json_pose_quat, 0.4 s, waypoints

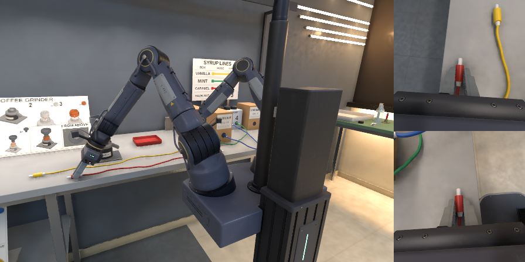R 375 -87 896, 0 -57 -82, -100 -1 0, 14. L 373 574 896, 0 57 -82, 100 0 0, 14. Base. Camera -518 521 1293, 85 -45 -26, -46 -89 3
{"right": {"position": [0.375, -0.087, 0.896], "rotation": [0.211, 0.676, -0.673, 0.212], "gripper": 0.014}, "left": {"position": [0.373, 0.574, 0.896], "rotation": [0.212, -0.673, -0.676, -0.211], "gripper": 0.014}, "base": [0.000, 0.000, 0.000]}

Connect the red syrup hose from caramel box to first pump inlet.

{"right": {"position": [0.377, -0.097, 0.945], "rotation": [0.203, 0.688, -0.662, 0.215], "gripper": 0.000}, "left": {"position": [0.374, 0.554, 0.952], "rotation": [0.218, -0.689, -0.655, -0.219], "gripper": 0.000}}
